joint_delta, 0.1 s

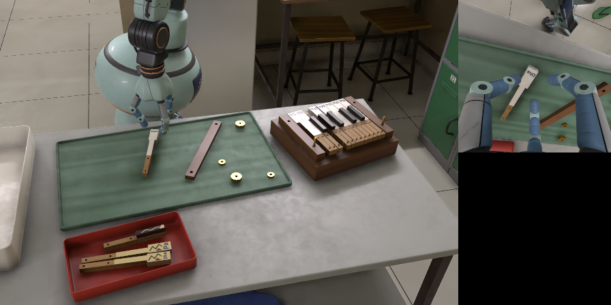R joints 89 24 137 27 21 -116, -25 -336 56, 1 0 -100, 100 3 0, 52, tips 0 -34 146, 29 17 146, -30 17 147. Torso joints 251. Base. Camera 192 -1398 818, -2 78 -63, 100 4 1

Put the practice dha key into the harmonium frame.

R498501499496499506501t500500500i500500500m500500500 B500500500
